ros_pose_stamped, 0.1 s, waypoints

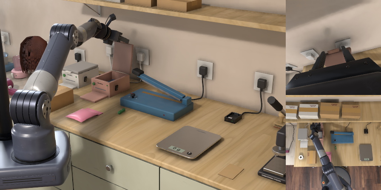R 427 766 240, 64 62 -45, 70 -71 1, 54. Camera 267 -1417 823, 11 92 -37, 99 -12 -1
pose: {position: {x: 0.4271, y: 0.7659, z: 0.2401}, orientation: {x: -0.788, y: -0.325, z: -0.485, w: 0.195}}
gripper: {position: 0.0545}

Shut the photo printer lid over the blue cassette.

pose: {position: {x: 0.4368, y: 0.7751, z: 0.2356}, orientation: {x: -0.787, y: -0.328, z: -0.484, w: 0.197}}
